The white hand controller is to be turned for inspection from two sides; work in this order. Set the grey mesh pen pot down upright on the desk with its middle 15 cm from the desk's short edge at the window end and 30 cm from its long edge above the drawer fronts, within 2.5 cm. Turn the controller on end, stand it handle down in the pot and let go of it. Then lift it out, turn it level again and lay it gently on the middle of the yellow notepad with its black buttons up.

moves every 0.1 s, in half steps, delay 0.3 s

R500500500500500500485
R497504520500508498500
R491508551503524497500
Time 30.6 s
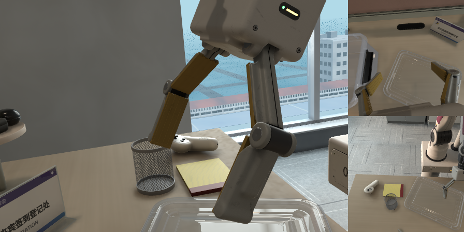C514 R498530323454588488466495594144

R485514585503538497500
R482516607505548497500
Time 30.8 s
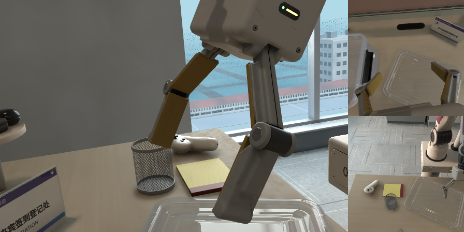C514 R498530324455588489467495594141

R481518617507554498500
R482516621509558498500
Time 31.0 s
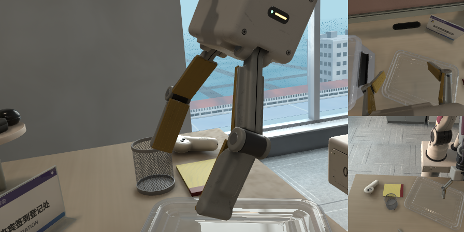C514 R497531328455589492474495596129

R484516622510558500500
R488516623509558504500
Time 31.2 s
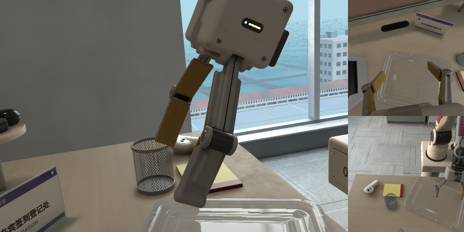C514 R496533338455589500489494599129

R488516623510556509500
R490514623512556511500
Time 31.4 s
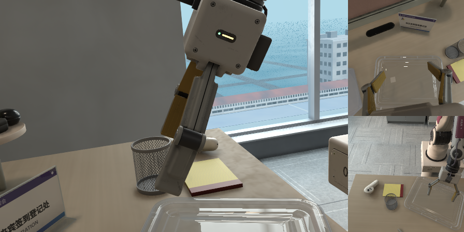C514 R494535349457590510506492599129

R492514624511556513500
R493516622513556515500
